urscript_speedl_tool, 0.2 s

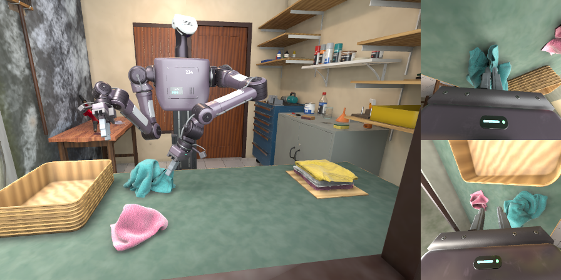R -416 213 829, 24 80 -55, -6 57 82, 28. L -170 373 832, -49 87 -6, -35 -27 -90, 3. Base. Camera 453, 0 27 96, 100 0 0

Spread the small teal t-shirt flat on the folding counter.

speedl(in_tool([0.000, 0.000, 0.000, 0.00, 0.00, 0.00]), a=5) # right
rq_move(190) # right
speedl(in_tool([-0.001, 0.035, -0.137, -0.18, 0.01, -0.23]), a=5) # left
rq_move(245) # left
set_base([0.000, 0.000, 0.00])
